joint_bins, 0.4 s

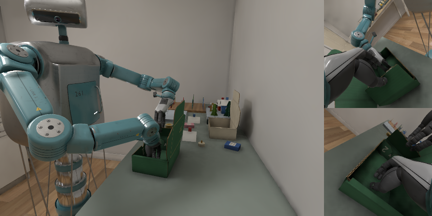R joints 52 26 -66 85 74 -59 -39, 449 -39 17, 0 0 -100, 10 99 0, 19, tips 17 28 124, 21 62 125, 5 64 125. L joints 68 34 -70 91 99 -64 -50, 458 63 137, 1 -9 -100, 10 99 -9, 43, tips 15 -19 124, 21 -77 126, 4 -77 125. Torso joints 369. Base. Camera 627 -704 412, -20 95 -23, 98 21 1

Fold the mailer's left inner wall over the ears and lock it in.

128 128 128 129 128 128 128 47 128 129 127 128 128 128 128 128 128 127 171 137 145 139 122 99 115 128 129 128 128 128 128 128 128 128 127 128 128 128
